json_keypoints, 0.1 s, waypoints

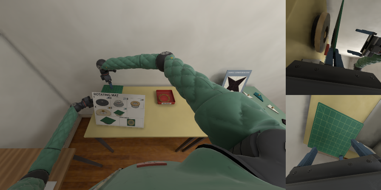R 886 128 192, 0 0 -100, -93 -38 0, 110. L 823 243 93, 37 -93 -7, 3 -6 100, 5. Base. Head -14 48. Camera 143 -16 813, 64 -17 -75, -25 -97 0
{"right": {"points": [886.2, 127.6, 312.5, 946.1, 152.2, 192.3, 825.7, 103.2, 192.6]}, "left": {"points": [778.7, 354.3, 100.7, 823.1, 242.2, 105.1, 822.5, 243.8, 80.3]}, "base": [0.0, 0.0, 0.000], "head": [-0.250, 0.838]}

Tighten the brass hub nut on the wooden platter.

{"right": {"points": [885.7, 128.6, 312.3, 946.1, 152.5, 192.3, 825.4, 104.4, 192.3]}, "left": {"points": [778.5, 353.2, 93.2, 823.0, 241.3, 93.1, 822.3, 242.8, 73.1]}, "base": [0.0, -0.2, -0.001], "head": [-0.239, 0.834]}
